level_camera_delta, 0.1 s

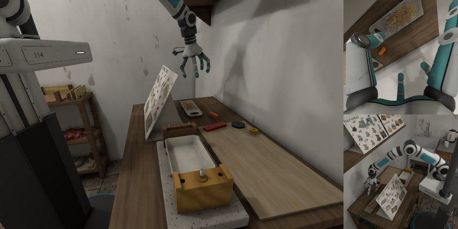R 126 132 879, 19 97 12, 95 -21 22, 111, tips 0 -64 147, 113 -36 129, 37 51 146, -37 51 147, -113 -37 129. Base. Camera 361, -2 40 92, 100 6 0

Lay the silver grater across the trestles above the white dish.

R489543526497502507501t500500500i500500500m500500500r500500500l500500500 B500500500
